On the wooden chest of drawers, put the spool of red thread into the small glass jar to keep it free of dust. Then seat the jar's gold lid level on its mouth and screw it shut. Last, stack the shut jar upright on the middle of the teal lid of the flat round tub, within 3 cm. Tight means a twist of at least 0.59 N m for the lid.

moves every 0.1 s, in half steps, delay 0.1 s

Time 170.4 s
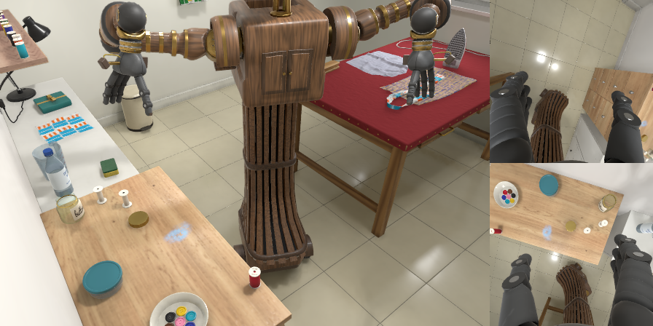C537 R414626490484595473416501555126t500425645i523574647m500574647r477574647e385608573 L637646529503595469436478427126t500576645i523426647m500426647r477426647e673592624

hold
R498502498
R491508491498506500500
R481520479498512500500
R470534468496520500500
R457548457494528502500e501524484
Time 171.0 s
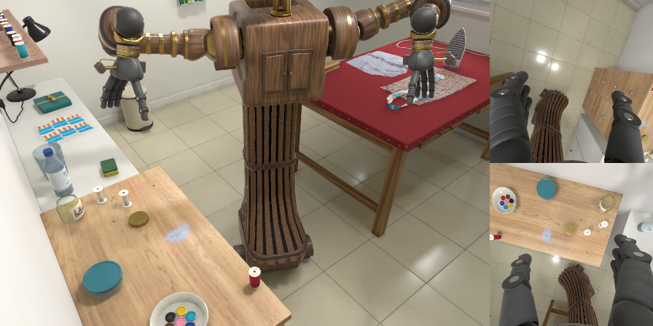C537 R410631486481595473422502562126t500425645i523574647m500574647r477574647e385612571 L637646529503595469436478427126t500576645i523426647m500426647r477426647e673592624

R443564450494534504500
R431578450492538507500e503536480
R423590457493540510500e503560478
R415600463493542512500e503558486
R412606476493544514500e501556490
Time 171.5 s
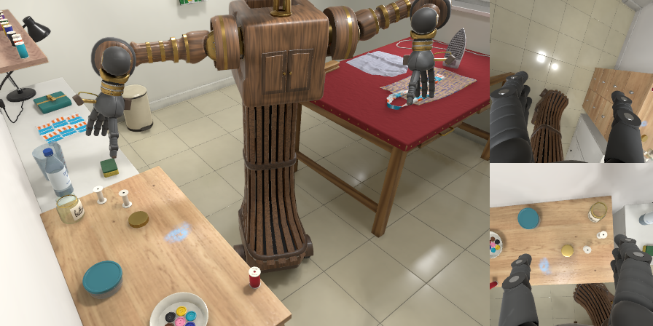C537 R390654474466591477449502586126t500425645i523574647m500574647r477574647e386623566 L637646528503595469436478427126t500576645i523426647m500426647r477426647e673592624

R411608488493542518500
R414606502493538520500
R421598513495532520500
R429582521497528518500
R443568522497522516500
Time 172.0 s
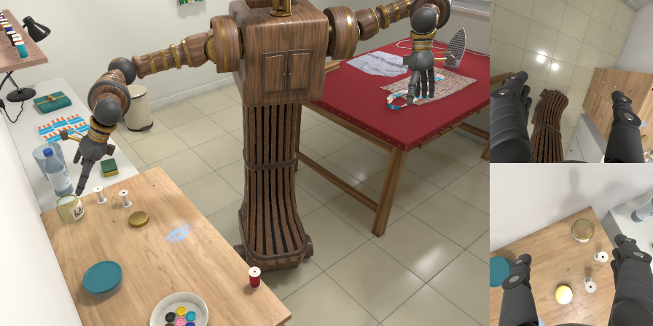C537 R366681475445583489481500598126t500425645i523574647m500574647r477574647e387636567 L637646529503595469436478427126t500576645i523426647m500426647r477426647e673592624

R457550519499514514500
R475530514501508508500
R488512507500504504500
hold
hold
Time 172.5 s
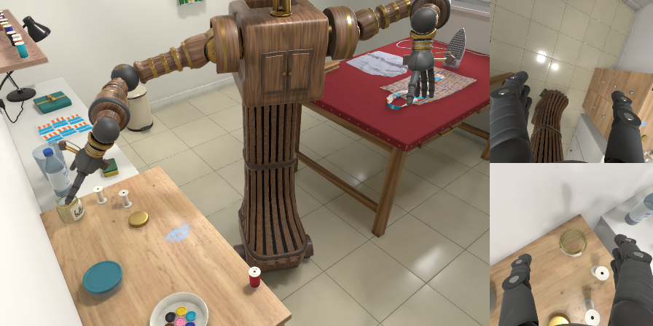C537 R360689478439579493488500599126t500425645i523574647m500574647r477574647e387641568 L637646529503595469436478427126t500576645i523426647m500426647r477426647e673592624

hold
R500502500t500501500i500499500m500499500r500499500
R492516501t500509500i500491500m500491500r500491500
R484532501t500512500i500488500m500488500r500488500
R480542501t500511500i500489500m500489500r500489500
R478546499t500509499i500490499m500490499r500490499
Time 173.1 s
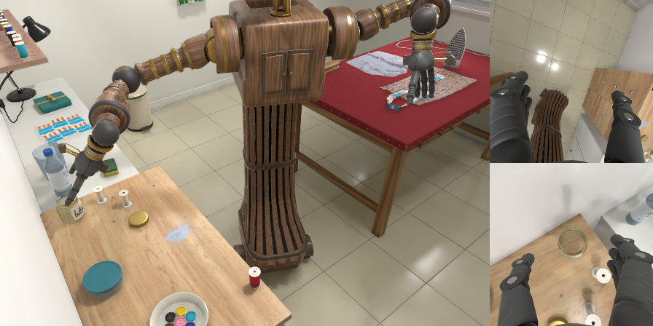C537 R357694478439579493488500599112t500434646i523564647m500564647r477564647e389645568 L637646529503595469436478427126t500576645i523426647m500426647r477426647e673592624

R476546500t500507499i500491499m500491499r500491499
R478548499498500500500t500506500i500496500m500496500r500496500
R478548499t500506500i500497500m500497500r500497500
R478544499t500504501i500495500m500495500r500495500
R482536499t500499500i500498500m500498500r500498500
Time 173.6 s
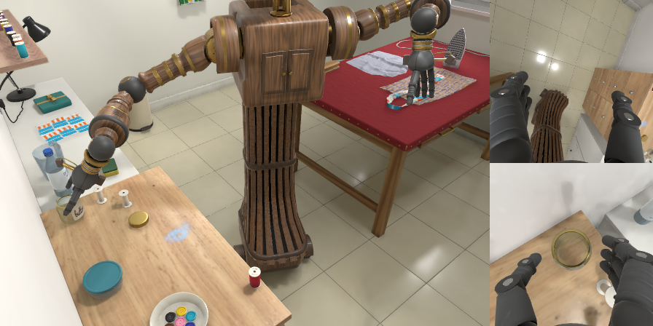C537 R352706478439579493488500599095t500442645i523555647m500555647r477555647e392654568 L637646529503595469436478427126t500576645i523426647m500426647r477426647e673592624

R486528501t500501500
R492516501t500512500i500494501m500494501r500494501
Rt500503499i500501500m500501500r500501500
Ri500501500m500501500r500501500
hold
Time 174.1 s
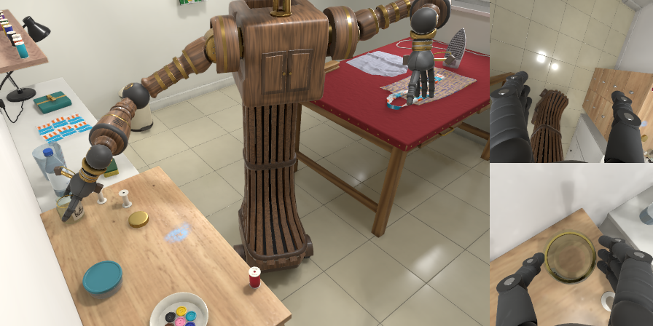C537 R348712478439579492488500599084t500449645i523550647m500550647r477550647e394658567 L637646528503595469436478427126t500576645i523426647m500426647r477426647e673592624

Rt500502500i500496500m500496500r500496500
Rt500511500i500489500m500489500r500489500
Rt500512500i500489500m500489500r500489500
Rt500510500i500489500m500489500r500489500
Rt500502500i500488500m500488500r500488500
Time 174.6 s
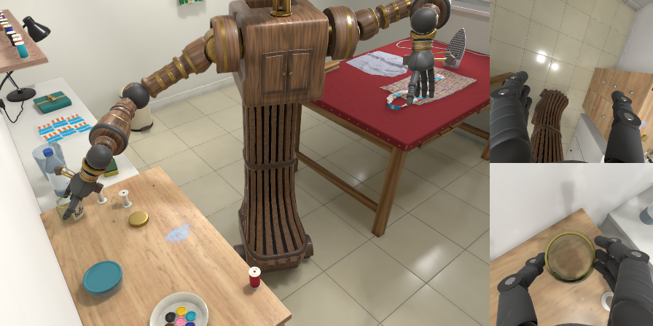C537 R348712478439579492488500599070t500455645i523541647m500543647r477541647e394658567 L637646528503595469436478427126t500576645i523426647m500426647r477426647e673592624

Rt500499500i500499500m500497500r500498500
Rt500514499i500495499m500492499r500495499
Rt500530495i500490498m500488498r500491498
Rt500532494i500488498m500485498r500488498
Rt500534491i500483497m500477496r500481497
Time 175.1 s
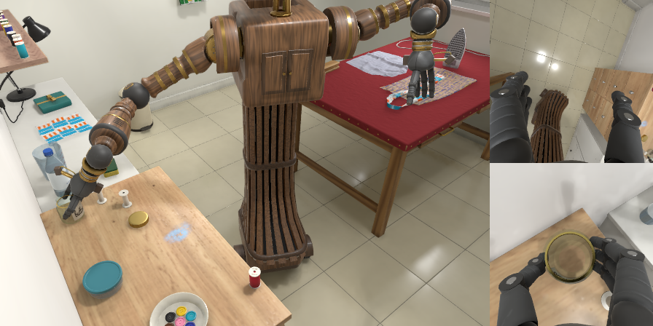C537 R348712478439579492488500599067t500457645i523536646m500542647r477539647e394658567 L637646528503595469436478427126t500576645i523426647m500426647r477426647e673592624

Ri500482497m500476496r500480497
Rt500533492
hold
R500498502 L500498502
R498500504500502500500 L498498500
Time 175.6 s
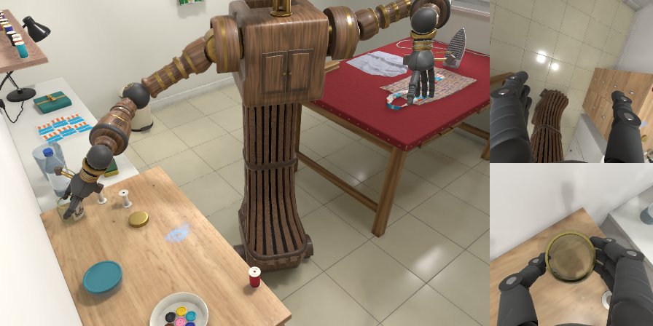C537 R349712477439579492488500599067t500457645i523536646m500541647r477538647e394658567 L637646529503595469436478426126t500576645i523426647m500426647r477426647e673592624

R498488502 L498502496498504500500t500491500i500509500m500509500r500509500
R500468500 L495506492496510500500t500488500i500512500m500512500r500512500
R514448497500496496500 L495508486492516501500t500489500i500511500m500511500r500511500
R538440494501492492500 L493512480490520501500t500491499i500510499m500510499r500510499
R563448486503486486500 L490516475488524501500t500493500i500504500m500504500r500504500
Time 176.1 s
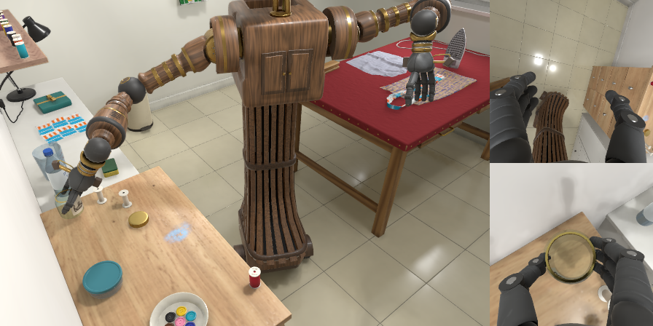C537 R352703477441581491486500599067t500457645i523536646m500541647r477538647e390650568 L635648525499593463428474436106t500563645i523440647m500440647r477440647e676601622

R585468476505480480500 L488516471486528501500t500494500i500504500m500504500r500504500e522624470
R594484474505478478500 L482516467484530499500t500501500i500502500m500502500r500502500e518646463
R599494478503476478500 L480518463482532499500t500490502i500509501m500509501r500509501e504598468
R597498480501474478500 L478516467484530499500t500498499i500501500m500501500r500501500e498586470
R595498478501474480500 L476512468484528499500t500490500i500505500m500505500r500505500e487614455
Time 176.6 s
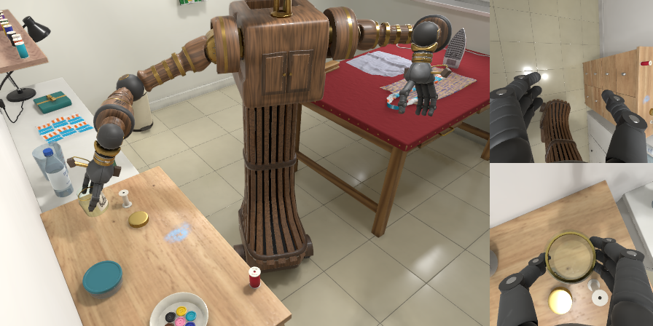C537 R375699471459590484467501595067t500457645i523536646m500541647r477538647e390650566 L631653517488588453414467461093t500557646i523446647m500446647r477446647e679625616

R598500472501474480500 L475514460482528497500t500502498i500497499m500497499r500497499
R600504469499474480500 L477520453484530497500t500503499
R598502472497474480500 L473520454484530497500i500497500m500497500r500497500
R599500476495474480500 L469518456484530497500t500502500
R595498480495474480500 L467516458484530495500
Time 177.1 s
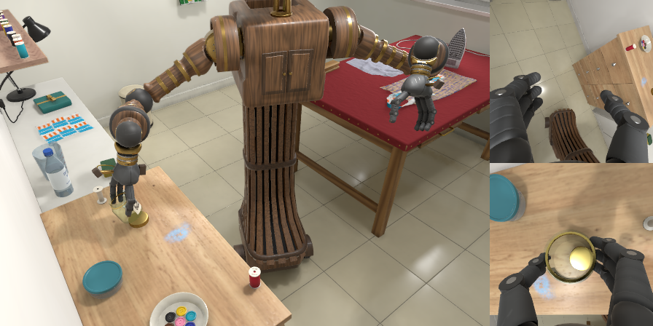C537 R406699462484595474444513582067t500457645i523536646m500541647r477538647e399663560 L622658503474579445406466495095t500557645i523444647m500444647r477444647e669661598

R595500480493474480500 L465516456484528495500
R595502480493474480500 L463518452484528495500
R595502478491474483500 L463520450484530493500
R597500476489474483500 L461518448484530493500
R597500476489474483500 L459516449484530493500
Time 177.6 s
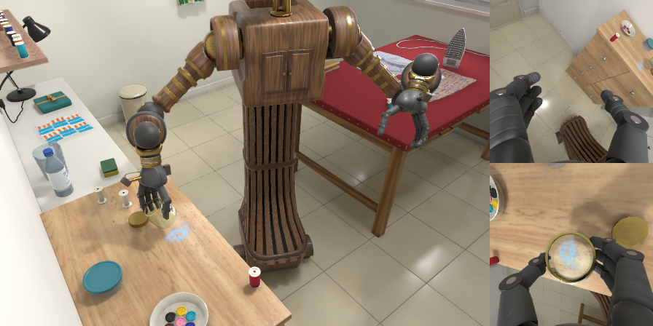C537 R431700457506594467430528566067t500457645i523536646m500541647r477538647e407672555 L613662491463573443407472524096t500558645i523444647m500444647r477444647e653679585

R597500478489474483500 L457518449486530493500
R597500478487474485500 L457518449486530493500
R597502476485474485500 L454518447485528491500
R597502476485474485500 L454518445485528491500
R597500480483476485500 L452516447485530491500
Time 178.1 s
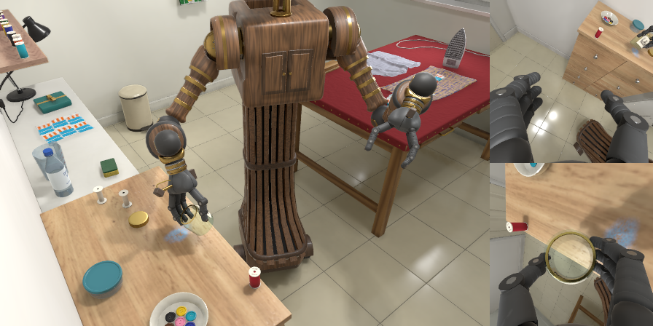C537 R462700448531586460421547539067t500457645i523536646m500541647r477538647e426686548 L599668475450568446419484556096t500558645i523444647m500444647r477444647e626690566

R595500480481476485500 L451514449485530489500
R595500478481476485500 L446516447485530489500
R595502476481478485500 L444518444485528489500
R595502476481478485500 L444518444485528489500
R597502478479478485500 L444516446487528489500
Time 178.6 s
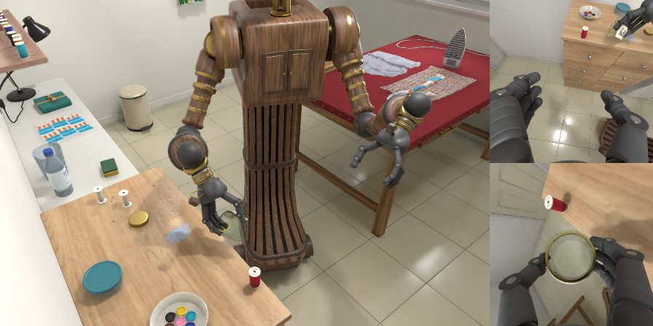C537 R489701441552572455423562511067t500457645i523536646m500541647r477538647e444694545 L583673459442566453438501578096t500558645i523444647m500444647r477444647e606688553

R599500478479478485500 L444516448487528489500
R599500478479480487500 L440520448485528487500
R599502478477480487500 L438528448487526487500
R599502478477480485500 L434538448489522491500
R597502478477482485500 L433548452492514495500
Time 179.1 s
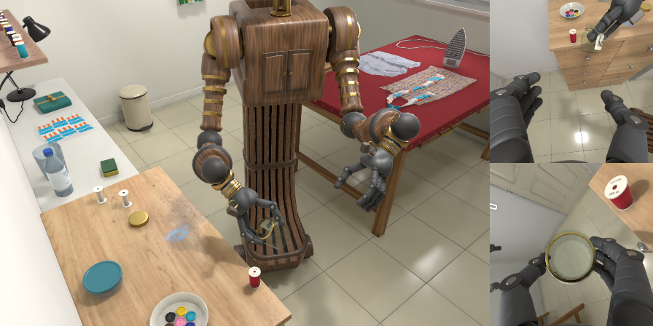C537 R517701434570555454432571482067t500457645i523536646m500541647r477538647e465697542 L566681444438568461461516591096t500558645i523444647m500444647r477444647e591681543

R597500480477484487500 L435556458494506496500
R591494486479486489500 L442556466498502498500
R582488497481490491500 L450552471
R565484506488494495500 L460544477
R545482513 L469532484
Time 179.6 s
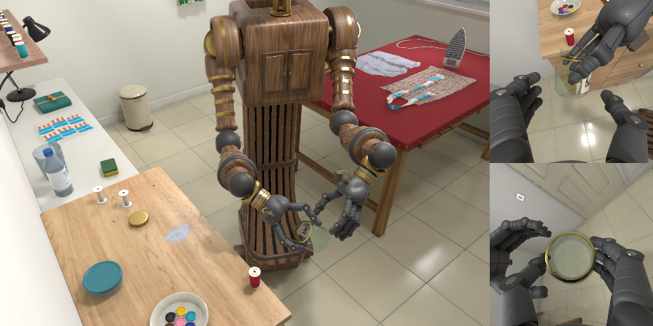C537 R541699431579540454442572462067t500457645i523536646m500541647r477538647e481696540 L550696435437568462465519592096t500558645i523444647m500444647r477444647e582677540

R525482512498500498500 L479518491498500498500
R507490512 L490506501
R498496506
R502498500
R504500496
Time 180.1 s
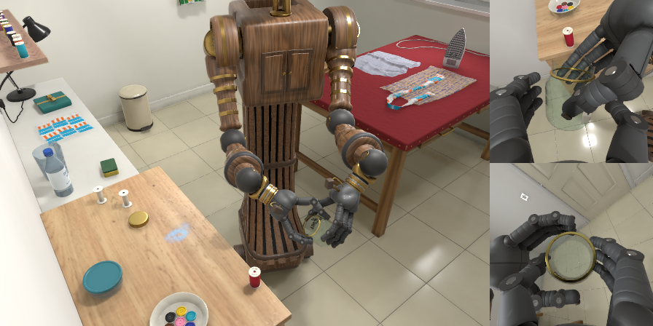C537 R544697433580539454442572461067t500457645i523536646m500541647r477538647e483696542 L547698434438568461465520591096t500558645i523444647m500444647r477444647e580677540

hold
hold
hold
hold
R496496504 L496496504
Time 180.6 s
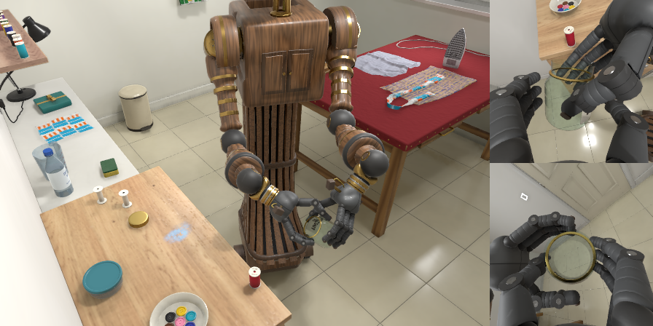C537 R545697433580539454442572461067t500457645i523536646m500541647r477538647e483696542 L548698433438568461465520591096t500558645i523444647m500444647r477444647e581677540

R494496506 L494496504
R496498504
hold
hold
Lt500498500
